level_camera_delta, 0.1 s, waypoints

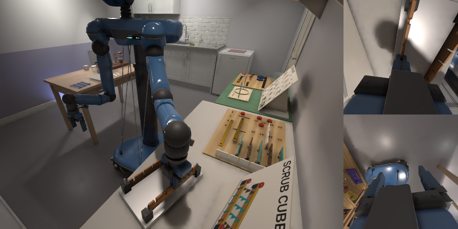R -647 674 903, 0 100 0, -90 0 43, 94. L 17 502 347, 0 100 0, -69 0 73, 5. Base. Camera 1400, 1 53 85, 100 -1 0

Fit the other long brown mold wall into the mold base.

R500500500 L500510501501499500495 B501499500
